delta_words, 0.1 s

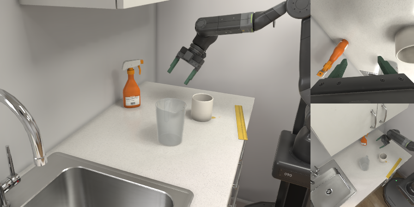R 103 398 1161, -56 80 -22, 73 35 -58, 86. Camera 558, 0 42 91, 100 0 0

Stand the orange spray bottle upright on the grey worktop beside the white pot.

R left 11 up 6 away 11 tipnear 7 cw 6 tipleft 1 close 2
